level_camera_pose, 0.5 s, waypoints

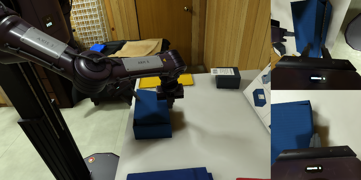R 81 538 667, 2 97 25, 100 0 -6, 0. L -83 494 680, 49 87 -3, -87 49 5, 38. Base. Camera 1405, -8 54 84, 99 15 0
R520634417502597525600500494000 L479624420549587497413549505038 B500500500

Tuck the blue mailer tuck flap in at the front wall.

R521634417501597526600500494000 L478631420531595498405531506038
